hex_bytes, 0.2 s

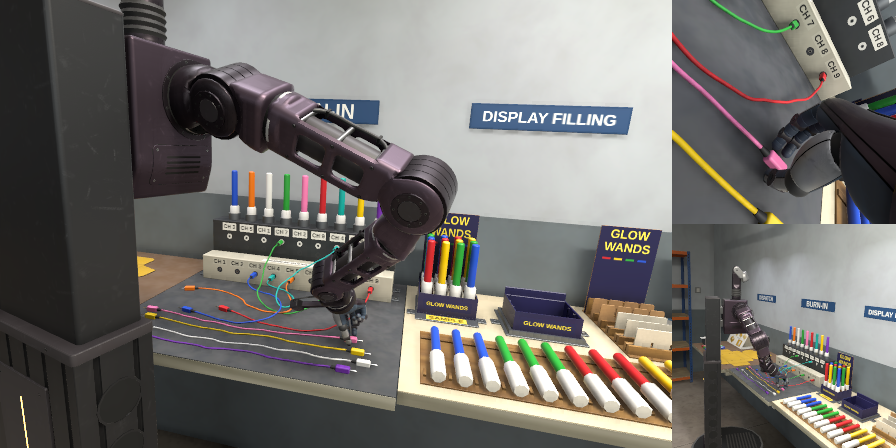R 51 407 750, 26 97 3, 19 -8 98, 20, tips 12 23 105, 20 55 105, 5 56 105, -8 33 56, -18 33 50. Base. Camera 421, 1 20 98, 100 -5 0

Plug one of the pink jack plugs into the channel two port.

8017FF807800800800C7E7FD8288008007E78008017DC800800800800800800800800800800
